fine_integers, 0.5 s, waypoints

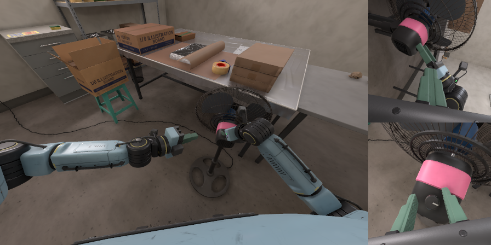R 446 -271 728, 63 1 -77, 14 -98 11, 42. L 381 -85 807, 37 -89 -27, 10 -25 96, 0. Camera 100 -10 1196, 68 -9 -73, -13 -99 0
44619,-27066,72805,28983,2668,10331,4155,38135,-8495,80665,18166,3542,2782,0

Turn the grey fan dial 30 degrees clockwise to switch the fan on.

44619,-27065,72605,28977,2672,10337,155,38134,-8486,80657,18165,3543,2782,11
